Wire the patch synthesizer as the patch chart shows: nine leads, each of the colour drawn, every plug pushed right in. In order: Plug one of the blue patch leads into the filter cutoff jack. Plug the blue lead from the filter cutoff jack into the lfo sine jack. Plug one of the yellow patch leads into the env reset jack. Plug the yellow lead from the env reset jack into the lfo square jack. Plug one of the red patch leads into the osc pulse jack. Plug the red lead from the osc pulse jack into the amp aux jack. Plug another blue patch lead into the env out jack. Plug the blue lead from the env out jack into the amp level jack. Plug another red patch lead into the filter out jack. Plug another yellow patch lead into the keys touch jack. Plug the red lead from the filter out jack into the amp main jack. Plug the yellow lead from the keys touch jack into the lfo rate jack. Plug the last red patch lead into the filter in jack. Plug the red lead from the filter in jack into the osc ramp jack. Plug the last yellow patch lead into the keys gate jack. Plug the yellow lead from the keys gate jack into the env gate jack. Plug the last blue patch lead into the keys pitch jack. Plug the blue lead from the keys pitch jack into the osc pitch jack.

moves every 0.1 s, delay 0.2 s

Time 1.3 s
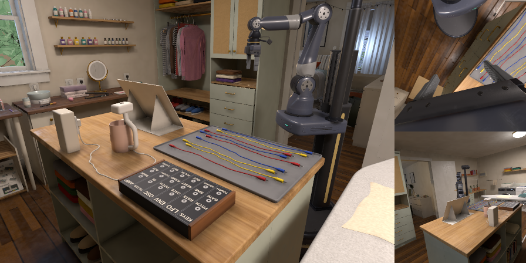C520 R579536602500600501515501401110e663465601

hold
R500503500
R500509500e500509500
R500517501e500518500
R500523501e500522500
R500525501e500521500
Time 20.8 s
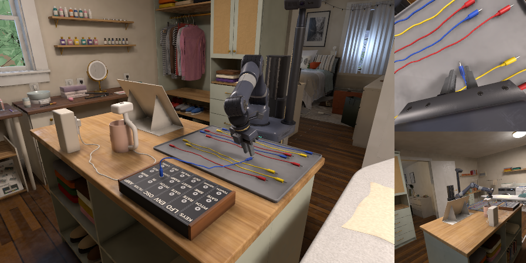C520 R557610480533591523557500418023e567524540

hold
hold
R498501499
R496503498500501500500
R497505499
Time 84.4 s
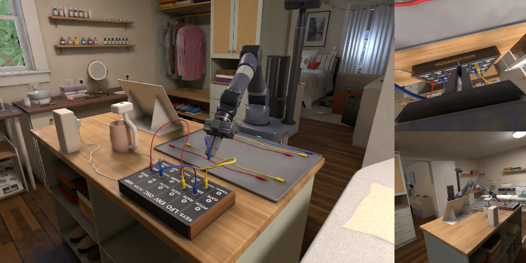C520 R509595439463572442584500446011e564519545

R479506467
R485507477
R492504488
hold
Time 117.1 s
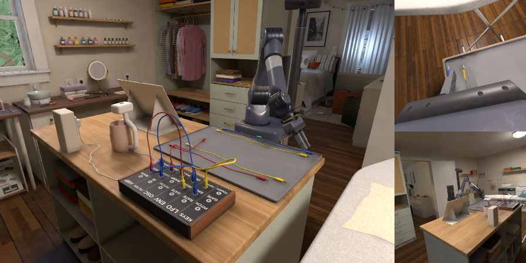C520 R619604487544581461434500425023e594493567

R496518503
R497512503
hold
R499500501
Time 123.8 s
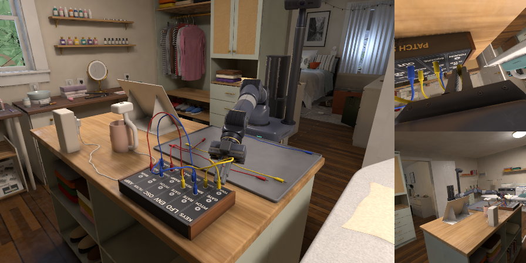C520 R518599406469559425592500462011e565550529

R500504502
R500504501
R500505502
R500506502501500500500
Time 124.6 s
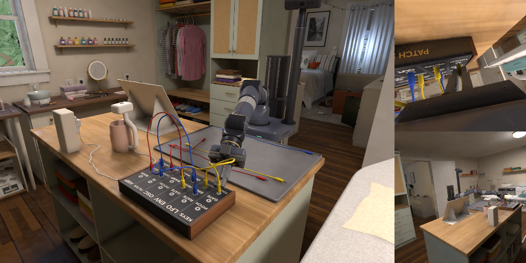C520 R518601406469558425592500462011e565550528

R500513503503500499500
R500515503
R500516503
hold
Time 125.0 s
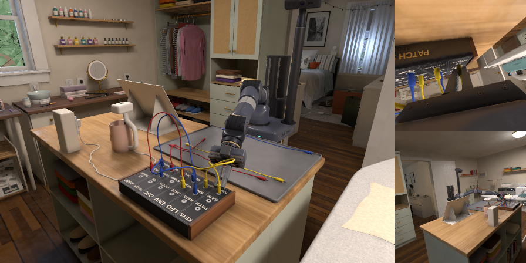C520 R518603406469558425592500462011e565552528

hold
R500510503
R500508503502500499500
R500506503
R500505502
R499503502
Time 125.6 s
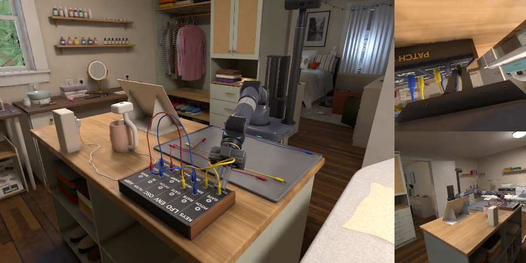C520 R518603406469558425593500462011e565551528

R499502502501500500500
hold
hold
hold
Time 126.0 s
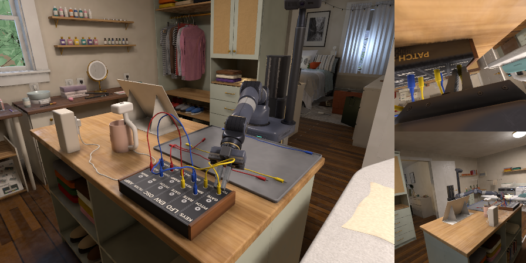C520 R518603406469558425593500462011e565551528

R500499501500500500500
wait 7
R500499501500500500512
R500500502
hold
R499499502500501499500
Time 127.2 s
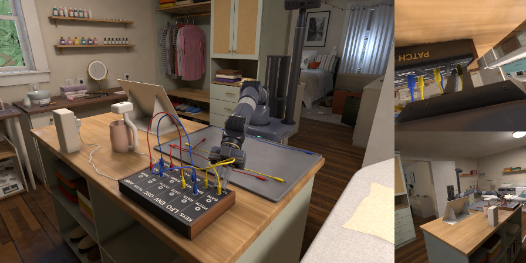C520 R518603406469559425593500462022e565551528

R500498503
R505490513503500499500
R511479525505499499500
R517469536505499498500
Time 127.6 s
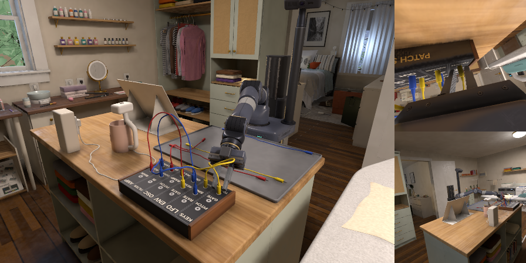C520 R519602408469560426592500462023e565547529

R522468543505500497500
R533468545504502496500
R544474541503504494500
R553482537504510485500
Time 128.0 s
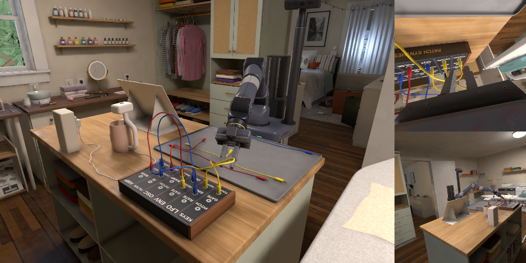C520 R529589424472566430592499461023e571520541

R557490536505517475500
R559498538506521469500
R559505540507523467500
R557509541507523467500
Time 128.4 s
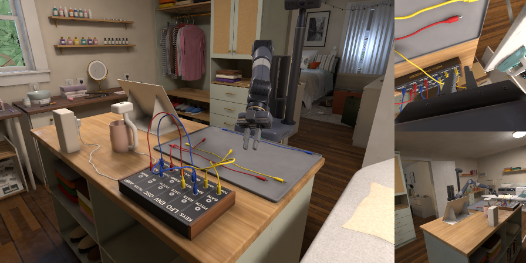C520 R553584440480578440577474442023e581505552

R557510542507523466500
R557510542508524465500
R557510541508524466500
R556510541508524466500
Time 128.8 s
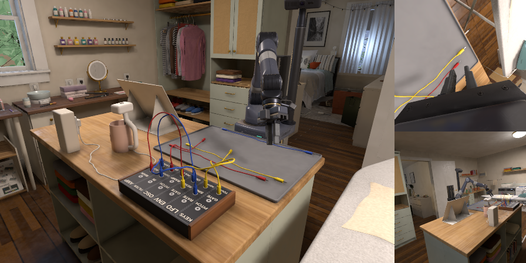C520 R577588458502587451533453418023e587497561

R555510541508524466500
R554510541508523466500
R554510540508523466500
R551510538508523467500
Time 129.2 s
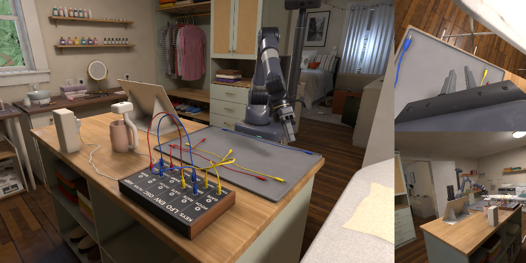C520 R600593475529585456479460411023e590492569

R548513536508522468500
R538520529507519471500
R526527520506515477500
R515529512504509486500
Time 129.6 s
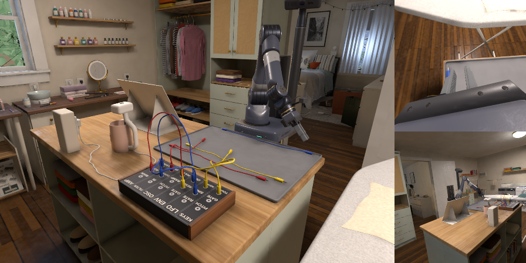C520 R620599490550572451439489421023e593491572

R507526507501504494500
R502515503
hold
hold
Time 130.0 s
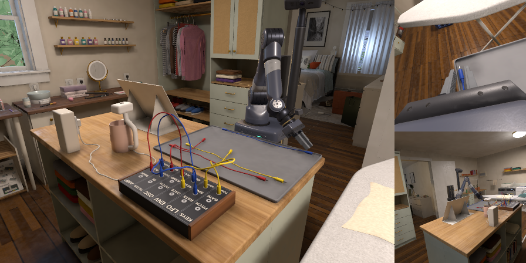C520 R625610494554567449432500427023e594495563

R500499501
hold
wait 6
R498504500
R497507499
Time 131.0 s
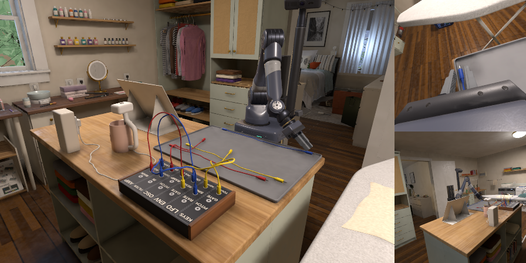C520 R625610494554567449432500427023e594495563

R497505498
R497500498
R496499498
R495499497
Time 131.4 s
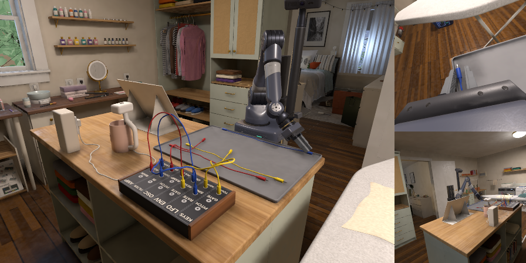C520 R624612493554567449432500427023e593497561

R496500497
R497500497
R498503499
R499506500
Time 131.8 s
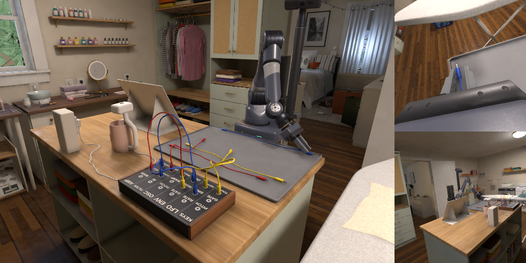C520 R622612491554567449432500427023e592497561

R499507500
R498507499
R499503500
hold
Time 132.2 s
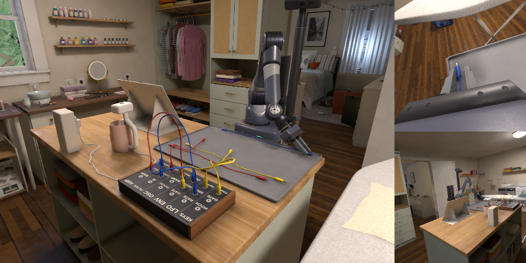C520 R622615491554567449432500427023e592499558

hold
hold
hold
R500501502500500500477
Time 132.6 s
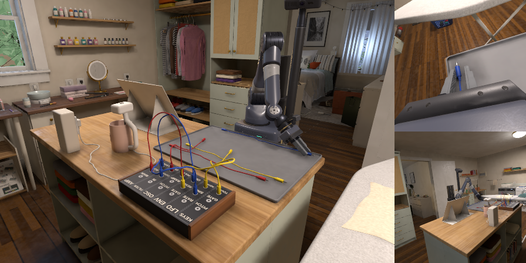C520 R622615491554567449432500427023e592499558

hold
hold
hold
R500501501
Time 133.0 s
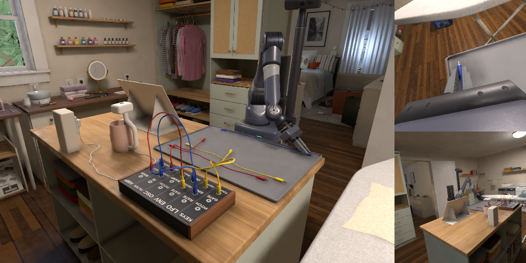C520 R622615491555566449432500427011e592499558

hold
R496495498
R488486492501499500500
R477479482500498500500
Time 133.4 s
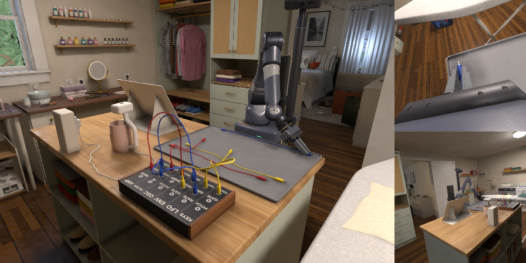C520 R621614491554567449432500427011e592499559

R468479471500496500500
R462484463500494500500
R459490459500494500500
R458493458500495500500
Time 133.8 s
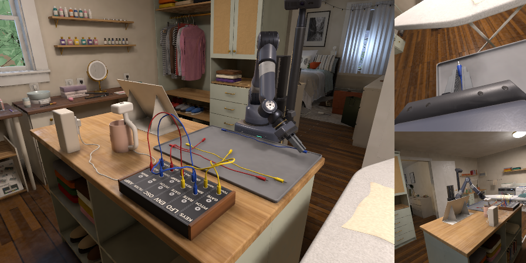C520 R609606479557567453436500423011e585500558

R458493458500495500500
R457494460499494500500
R456497466499493500500
R458505481499494500500
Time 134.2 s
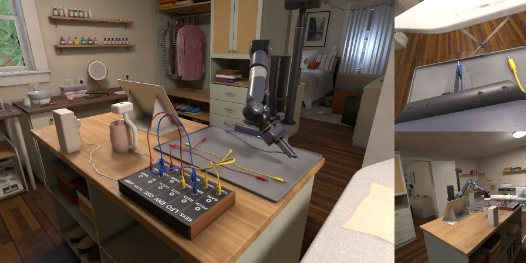C520 R590604460562567458443501418011e574511548

R463519502499495500500
R472525510499496500500
R480523503
R489515497
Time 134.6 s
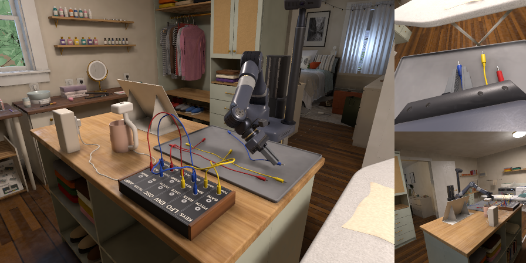C520 R574611457565566463450500413011e564522542

R496506498
R499500500500500501500
hold
hold
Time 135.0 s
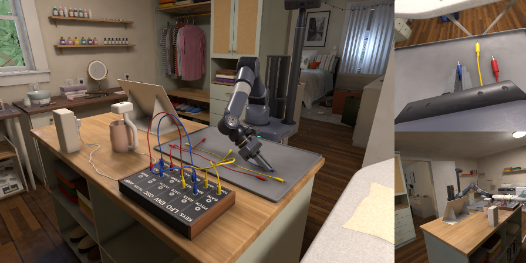C520 R571615456565567463451500413011e562526540

R500500501500500500513
hold
hold
hold
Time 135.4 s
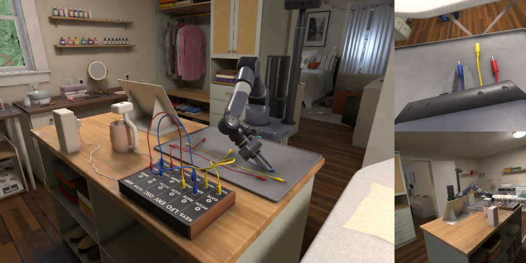C520 R571615456565567464451500413024e562526540

R496495504
R487485510
R483469513501499504500
R485454515503498510500
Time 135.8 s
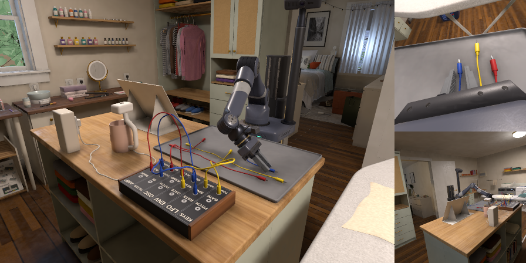C520 R569612457565567464451500413024e561524542

R488450523504496514500
R486457538505495517500
R483463550506495518500
R481466554506495518500
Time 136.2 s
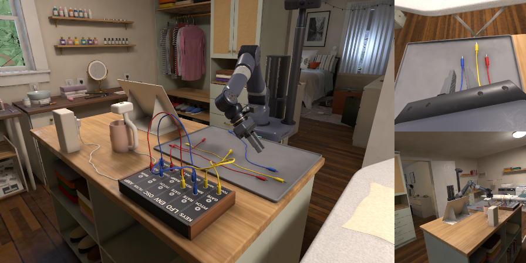C520 R562593468552580471456496410024e566509553

R480466554506495519500
R481466555506495519500
R481466555506495519500
R480466555506495519500
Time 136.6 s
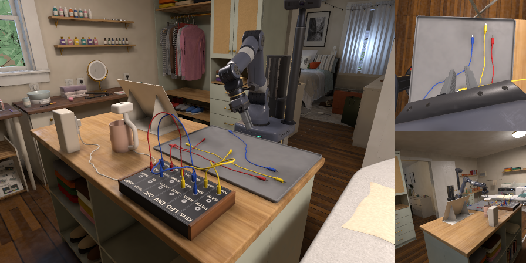C520 R554579490530593480464492407024e574493572

R480466555506495519500
R480466556506495519500
R480466555506495519500
R480466555506495519500
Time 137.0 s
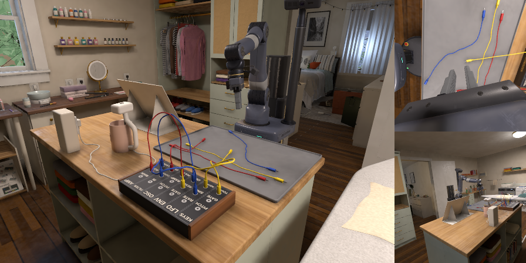C520 R545564513504599489473491404024e583484592

R480466555506495519500
R480466555507495519500
R479466555507495519500
R479466555506495519500
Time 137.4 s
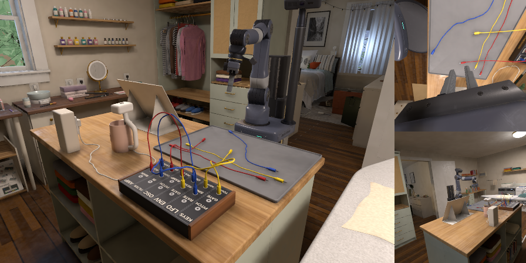C520 R537549537477597497483493402024e594482611

R480467553506496518500
R480469550506496517500
R483474542505496515500
R488480532504497511500
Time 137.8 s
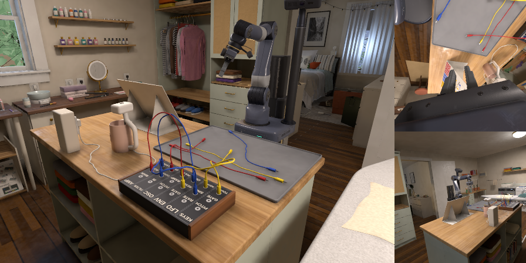C520 R528535559452588502491497400024e606484627

R492488519503499507500
R496495508
hold
hold
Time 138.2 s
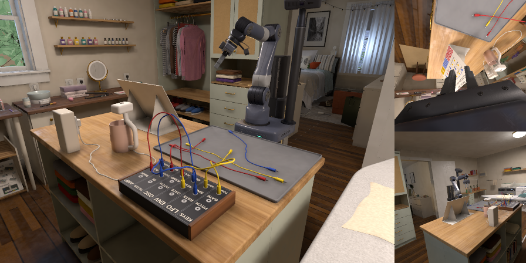C520 R525529569442582504494500400024e611486633

hold
hold
R499500499
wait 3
B497497500
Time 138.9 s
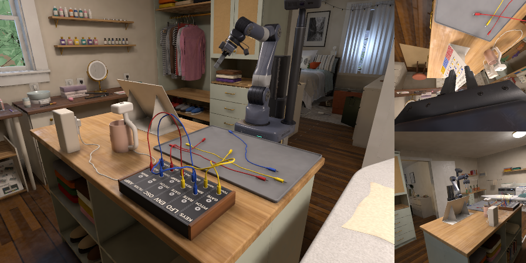C520 R525529568442582504494500400024e611486633

B488489499
B477477498
B468468497
B464465497
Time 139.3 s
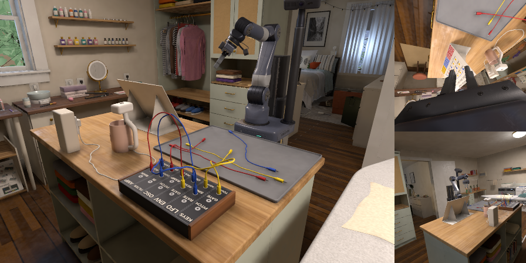C520 R524529575442582504493501400024e611486639

R500500501 B466467497
B472474498
B484484499
hold
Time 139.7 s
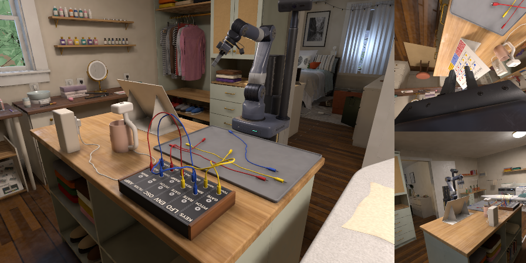C520 R523529597442582504493500400024e610486659

B500495500
B500491500
R499500502 B500484500
B500479500
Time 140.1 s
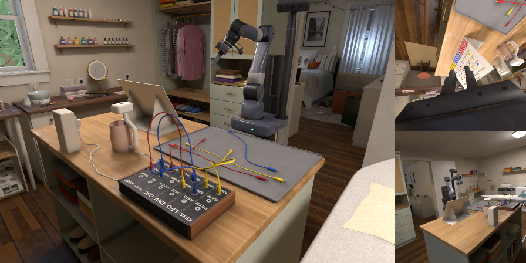C520 R521529599442582505493500400024e608486663

B500474500
B500469500
B500463500
B500458500
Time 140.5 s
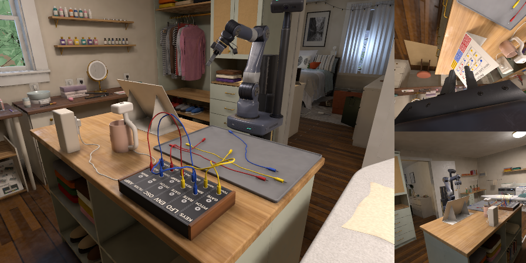C520 R514529606442582505493500400024e600486670

B500455500
B500450500
B500446500
B500442500
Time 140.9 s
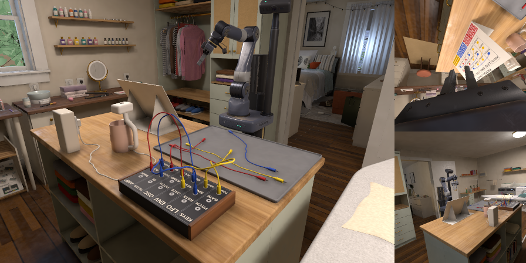C520 R499529620442582505493500400024e586486683

B500439500
B500436500
B500433500
B500431500
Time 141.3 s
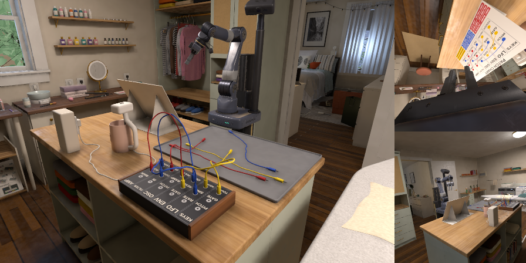C520 R479529637442582505493500400024e566486701

B500429500
B500427500
B500426500
B500425500
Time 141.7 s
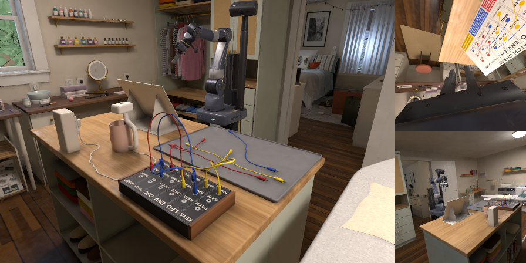C520 R457529658442582505493500400024e544486722

B500425499
B500426499
B500427500
B500427500
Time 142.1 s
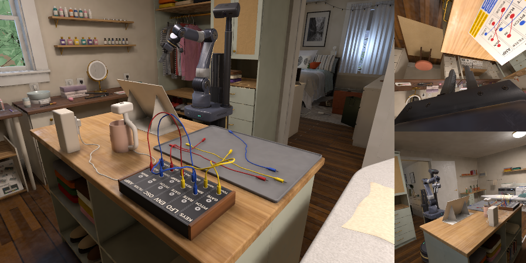C520 R432529680442582505492500400024e520486744

B500429500
B500430500
B500433500
B500436500
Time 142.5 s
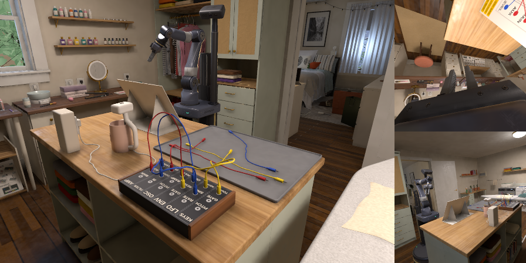C520 R410529702442582505492500400024e497486765

B500439500
B500441500
B500445500
B500450500
